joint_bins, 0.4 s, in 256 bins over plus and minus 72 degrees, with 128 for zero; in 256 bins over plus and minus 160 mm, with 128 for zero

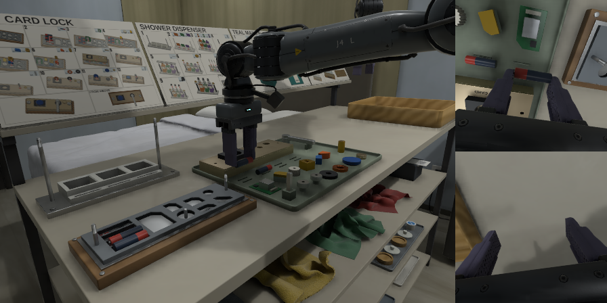R joints 76 60 -99 102 -71 -11 131, 428 -346 221, 0 0 -100, 0 100 0, 94. L joints -4 -1 14 92 -3 -88 -11, 399 332 67, 0 0 -100, 0 100 0, 49. Torso joints 615. Base. Camera -42 778 271, 70 -65 -29, -69 -73 -3

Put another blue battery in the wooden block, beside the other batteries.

128 128 128 128 128 128 128 255 135 131 153 119 119 129 112 108 128 128 128 128
